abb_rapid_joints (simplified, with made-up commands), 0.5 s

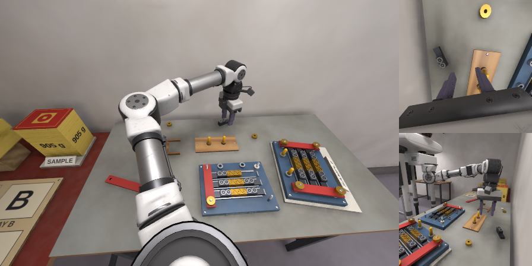R joints -21 101 90 85 78 91 10, 765 -221 99, -1 -1 -100, -97 -26 1, 46. Torso joints 608. Base. Camera 250 -12 552, 70 -11 -71, -15 -99 0
MoveAbsJ [-20.6,101.0,89.7,85.2,78.4,91.2,10.2], v10, fine, tool0;
g_MoveTo 45.6;
Set_torso [608.4];
Set_base [0.0,0.0,0.0];

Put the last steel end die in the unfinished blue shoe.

MoveAbsJ [-12.1,96.9,94.2,66.7,82.1,88.6,14.4], v200, fine, tool0;
